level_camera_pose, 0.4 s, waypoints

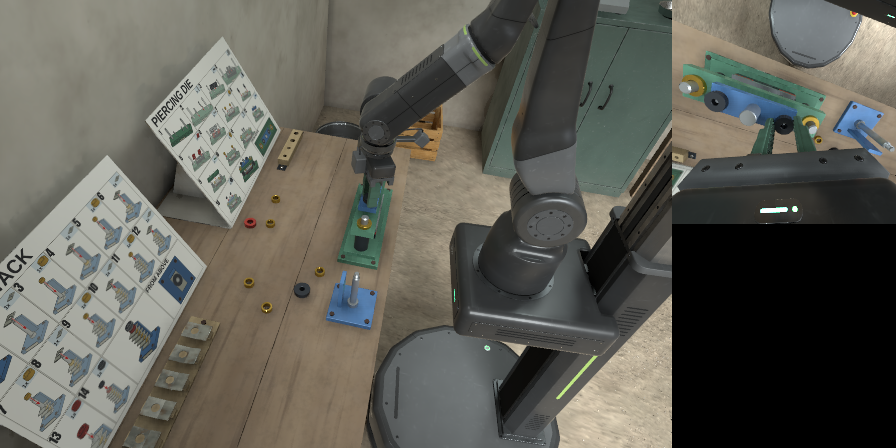R 111 644 743, 0 100 0, 22 0 -97, 27. Base. Camera 775, 4 70 71, 100 -6 0
R528661436500600500522500403027 B500500500

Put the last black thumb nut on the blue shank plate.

R528661436500600500435500424017
